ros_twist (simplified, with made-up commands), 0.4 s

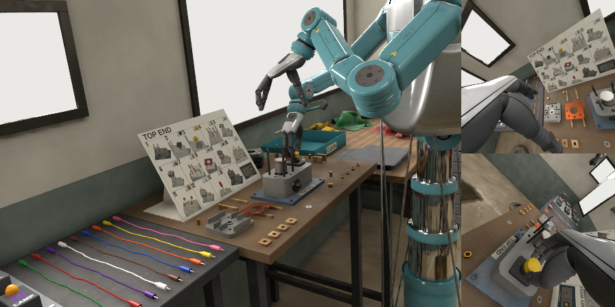R 413 -125 118, 0 0 -100, 50 87 0, 24, tips 16 27 124, 24 66 125, 7 65 125. L 434 118 328, 0 0 -100, -100 0 0, 96, tips 15 12 123, 21 -106 124, 4 -106 125. Base. Camera 410 1212 498, 16 -95 -26, -99 -14 -10

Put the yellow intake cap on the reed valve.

right_twist: {linear: {x: -0.003, y: 0.002, z: -0.008}, angular: {x: 0.03, y: -0.01, z: 0.00}}
right_gripper: {position: 0.009}
right_thumb: {thumb_x: 0.000, thumb_y: 0.000, thumb_z: 0.000}
right_index: {index_x: 0.000, index_y: 0.000, index_z: 0.000}
right_middle: {middle_x: 0.000, middle_y: 0.000, middle_z: 0.000}
left_twist: {linear: {x: 0.000, y: 0.000, z: 0.000}, angular: {x: 0.00, y: 0.00, z: 0.00}}
left_gripper: {position: 0.096}
left_thumb: {thumb_x: 0.000, thumb_y: 0.000, thumb_z: 0.000}
left_index: {index_x: 0.000, index_y: 0.000, index_z: 0.000}
left_middle: {middle_x: 0.000, middle_y: 0.000, middle_z: 0.000}
cmd_vel: {linear: {x: 0.000, y: 0.000}, angular: {z: 0.000}}
